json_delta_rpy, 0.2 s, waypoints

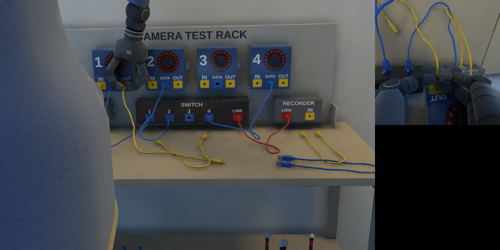R 976 -154 970, 16 24 -96, 9 96 26, 3, tips 0 -15 159, 15 9 160, -15 12 160. Camera -500 -284 1294, 95 -5 -30, -6 -100 -3

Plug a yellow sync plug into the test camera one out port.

{"arm": {"position": {"x": 8.1, "y": 0.3, "z": 0.5}, "rotation": {"roll": 0.0, "pitch": -0.1, "yaw": 0.1}, "grip": 0.00, "thumb": {"thumb_x": 0.0, "thumb_y": 18.6, "thumb_z": -13.3}, "index": {"index_x": 0.0, "index_y": -14.0, "index_z": -9.3}, "middle": {"middle_x": 0.0, "middle_y": -17.1, "middle_z": -10.1}}}
